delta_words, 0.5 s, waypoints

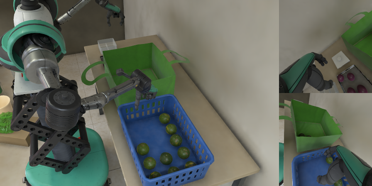R 6 789 839, -17 99 -3, 47 11 88, 72, tips 15 3 124, 24 90 126, 7 90 125, -10 41 66, -22 39 59. L -153 722 1476, -1 100 -1, -96 -1 -29, 57, tips 15 -11 124, 24 -82 126, 6 -83 125, -10 -41 66, -21 -40 59. Base. Camera 990, 0 66 75, 100 0 0

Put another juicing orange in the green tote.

R right 8 down 114 near 133 tipaway 0 open 1t500500500i500500500m500500500r500500500l500500500 L right 0 open 1t500500500m500500500r500500500l500500500 B500500500
